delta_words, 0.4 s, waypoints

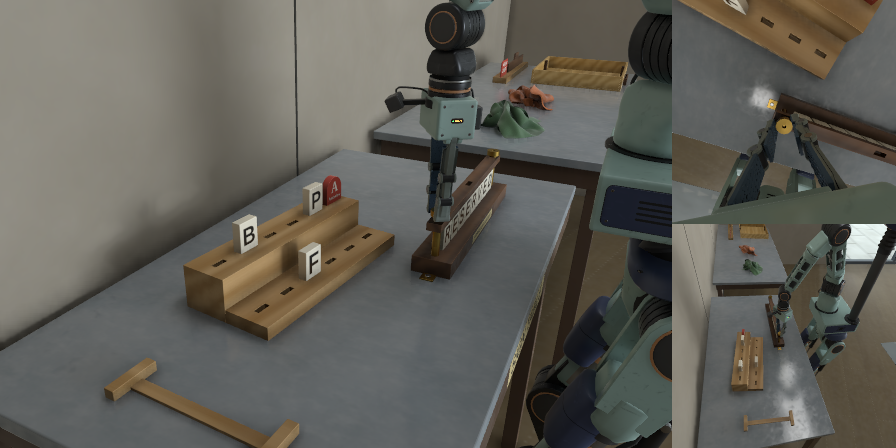R 173 369 899, 0 100 0, -15 0 99, 26. Base. Camera 1292, 0 41 91, 100 -1 0

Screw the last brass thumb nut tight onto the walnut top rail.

R right 0 tipaway 0 open 15 B500500500
